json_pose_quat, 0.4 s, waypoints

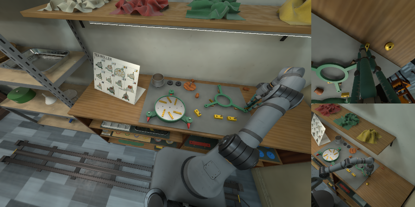R 565 -421 36, 0 0 -100, -20 -98 0, 19. Base. Camera 13 182 676, 58 11 -81, 18 -98 0
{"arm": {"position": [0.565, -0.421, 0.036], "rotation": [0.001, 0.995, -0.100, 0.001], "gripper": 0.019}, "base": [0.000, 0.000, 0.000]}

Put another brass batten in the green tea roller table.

{"arm": {"position": [0.558, -0.379, 0.077], "rotation": [0.002, 0.996, -0.086, 0.002], "gripper": 0.010}}
